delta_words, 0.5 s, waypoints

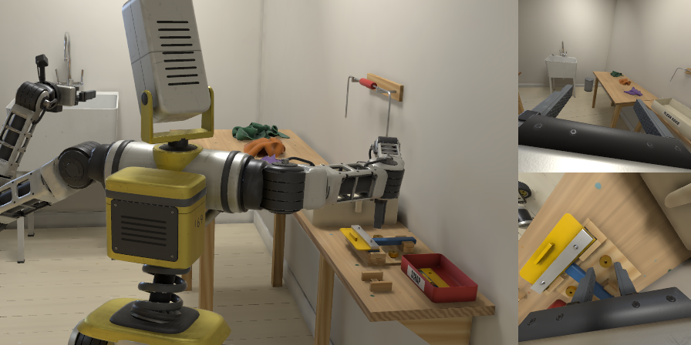R 355 608 1779, -1 100 1, 34 -1 94, 35. L -489 283 1802, 17 7 98, 98 6 -18, 110. Base. Camera 1495, 1 26 97, 100 -4 0

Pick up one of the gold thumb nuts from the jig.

R right 2 down 45 away 2 tipnear 1 ccw 2 B500500500
